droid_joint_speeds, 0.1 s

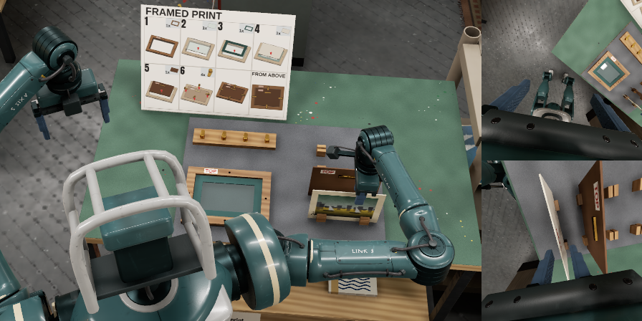R joints 82 118 -85 111 -87 86 109, 223 -567 134, 1 0 -100, 90 -44 0, 30. L joints 123 12 -79 72 -62 115 -110, 415 28 441, 0 0 -100, 0 -100 0, 110. Torso joints 426. Base. Camera -490 67 1484, 54 -24 -80, -38 -93 2

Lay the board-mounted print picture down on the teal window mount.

[0.00, 0.00, -0.01, 0.00, 0.00, -0.01, 0.00, 1.00, 0.00, 0.00, 0.00, 0.00, 0.00, 0.00, 0.00, 0.00, 0.000, 0.000, 0.000, 0.00]
